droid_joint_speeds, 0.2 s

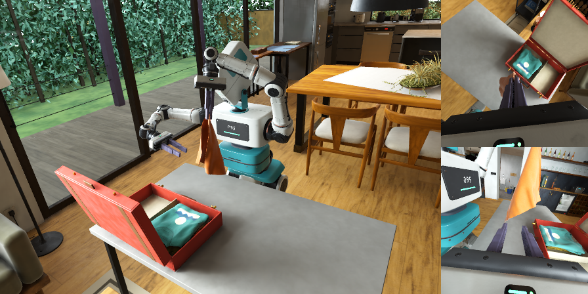R joints 87 84 -87 113 -17 64 -82, 365 -169 983, -3 97 -26, 100 3 0, 40. L joints 154 9 -98 69 -57 110 -72, 402 64 1227, 40 16 -90, 72 -66 21, 2. Torso joints 227. Base. Camera 1317 820 1672, -71 -55 -45, -58 81 -7

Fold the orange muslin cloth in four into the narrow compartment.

[0.00, 0.00, 0.00, -0.01, 0.00, 0.00, 0.00, 0.68, 0.02, 0.13, 0.09, 0.34, -0.28, -0.23, -0.37, 0.98, 0.000, 0.000, 0.000, 0.00]
